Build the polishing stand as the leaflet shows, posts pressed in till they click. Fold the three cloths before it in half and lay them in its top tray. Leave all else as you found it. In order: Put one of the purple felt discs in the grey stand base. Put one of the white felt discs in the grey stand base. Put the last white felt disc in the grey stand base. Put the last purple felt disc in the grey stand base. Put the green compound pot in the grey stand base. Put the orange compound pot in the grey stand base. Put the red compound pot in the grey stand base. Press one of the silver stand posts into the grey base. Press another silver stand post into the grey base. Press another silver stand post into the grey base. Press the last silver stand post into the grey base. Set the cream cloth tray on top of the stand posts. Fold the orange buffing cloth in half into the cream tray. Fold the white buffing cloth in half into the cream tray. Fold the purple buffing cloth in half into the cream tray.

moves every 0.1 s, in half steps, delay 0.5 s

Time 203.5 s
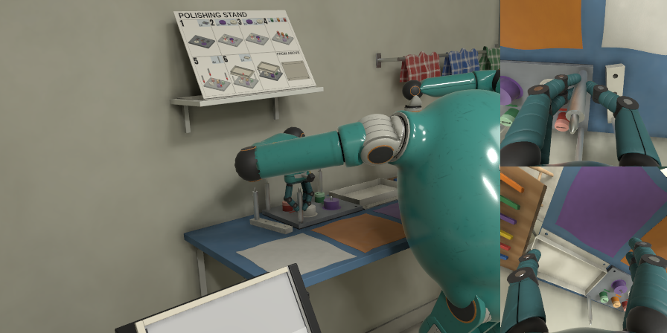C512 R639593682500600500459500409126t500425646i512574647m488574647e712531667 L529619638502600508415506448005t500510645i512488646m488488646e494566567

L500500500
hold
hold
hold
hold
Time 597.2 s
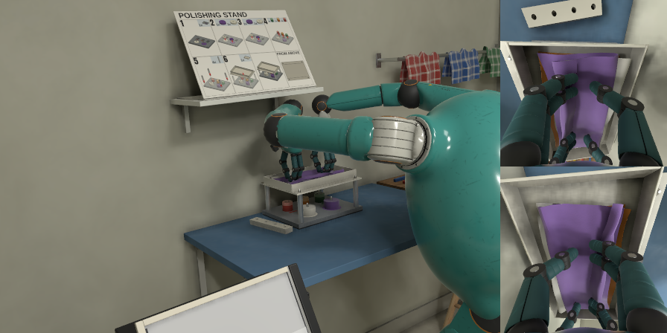C512 R557599684497600504552505415016t500483645i512516647m488516647e629535657 L525598664494599510448488585016t500517645i512484646m488484646e515547585

R500502500497500497500
R500502500497500499500 L500500500497500499500
L498500501
hold
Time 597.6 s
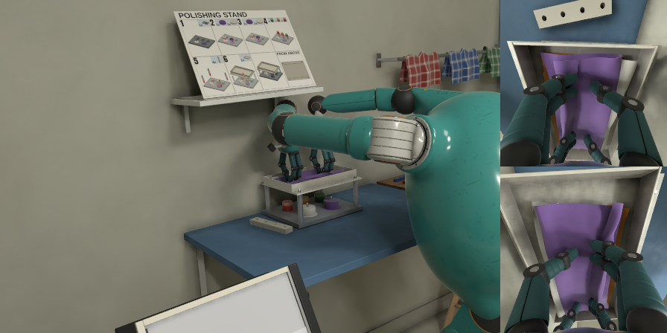C512 R557600684502600497552496415016t500483645i512516647m488516647e623539653 L524599664501600498448502585016t500517645i512484646m488484646e521547591

hold
hold
hold
R500502500 L500502500
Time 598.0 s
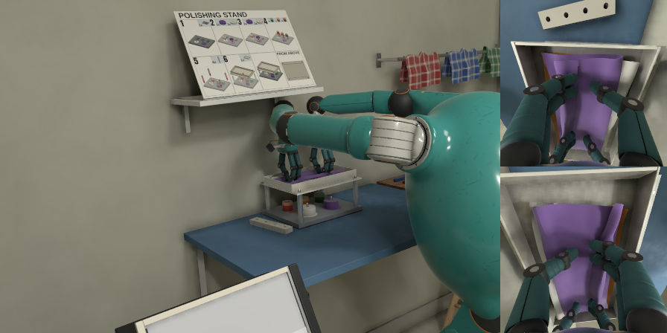C512 R557601684503600494552493415016t500483645i512516647m488516647e620542650 L524600665504600494448507585016t500517645i512484646m488484646e524547594

L500504500
R500504500 L500506500
R500504500
L500504500
R500504500 L500504500
L500506500
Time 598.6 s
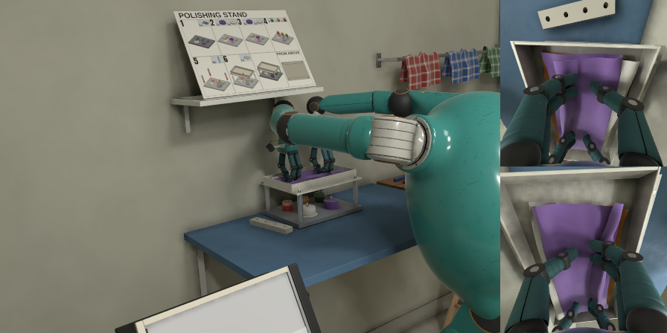C512 R557601684503600494552493415016t500483645i512516647m488516647e620542650 L524600665504600494448507585016t500517645i512484646m488484646e524547594

hold
R500502500t500500501
R499504498t500499501i500501500m500501500 L499502498t500501500i500499500m500498500
R501504497502500499500 L501502497m500498501
